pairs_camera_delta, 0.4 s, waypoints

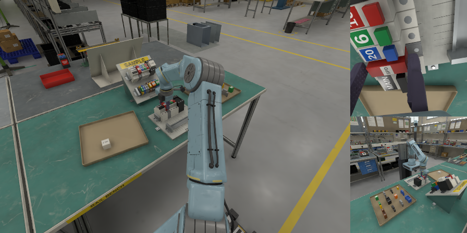R -42 -54 919, 1 75 66, 63 51 -58, 53. Base. Camera 653, 0 -75 -66

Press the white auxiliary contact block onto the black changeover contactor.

position x=-34 y=-7 z=-42 rotation rx=-0.2 ry=+0.0 rz=+0.7 grip=-8 | base forward=+0 left=+1 turn_left=+0.0
